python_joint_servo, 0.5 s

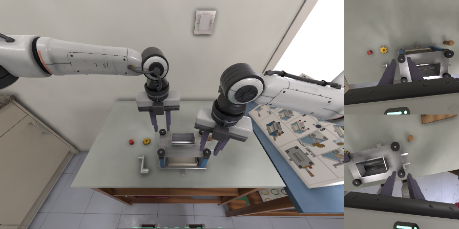R joints 83 39 -76 125 91 -101 106, 345 -130 151, 0 0 -100, -35 -94 0, 37. L joints 106 19 -103 98 -77 80 -102, 438 40 154, 2 -1 -100, 4 -100 1, 37. Torso joints 356. Base. Head 0 46. Camera 151 0 526, 70 0 -72, 0 -100 0
right.servo_j([1.447, 0.683, -1.333, 2.182, 1.583, -1.759, 1.844])
right.gripper.move(0.037)
left.servo_j([1.846, 0.337, -1.802, 1.703, -1.344, 1.389, -1.787])
left.gripper.move(0.037)
torso.move(0.356)
base.move(0.000, 0.000, 0.000)
head.move(-0.001, 0.800)

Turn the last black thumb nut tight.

right.servo_j([1.454, 0.921, -1.262, 2.196, 1.639, -1.789, 1.586])
left.servo_j([1.929, 0.374, -1.730, 1.847, -1.266, 1.449, -1.744])
head.move(-0.003, 0.800)
